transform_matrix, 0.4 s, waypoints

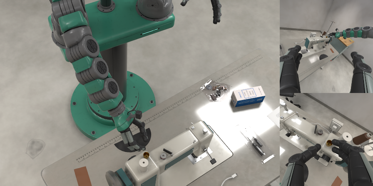R 773 -202 280, 64 32 -70, 64 -73 25, 28, tips 0 -23 146, 12 22 147, -12 22 147. L 432 200 448, 69 -66 -29, -54 -74 41, 126, tips 0 75 145, 12 -74 147, -12 -74 147. Camera 1401 -553 1690, -49 26 -83, 42 91 3
right matrix: 0.428 0.636 0.642 0.773 0.603 -0.730 0.322 -0.202 0.674 0.249 -0.696 0.280; gripper: 0.028; thumb: 0.000 -0.023 0.146; index: 0.012 0.022 0.147; middle: -0.012 0.022 0.147
left matrix: 0.485 -0.539 0.688 0.432 0.124 -0.737 -0.665 0.200 0.866 0.407 -0.291 0.448; gripper: 0.126; thumb: 0.000 0.075 0.145; index: 0.012 -0.074 0.147; middle: -0.012 -0.074 0.147

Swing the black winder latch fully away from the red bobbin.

right matrix: 0.280 0.784 0.554 0.787 0.680 -0.569 0.462 -0.157 0.678 0.247 -0.692 0.274; thumb: 0.000 -0.024 0.146
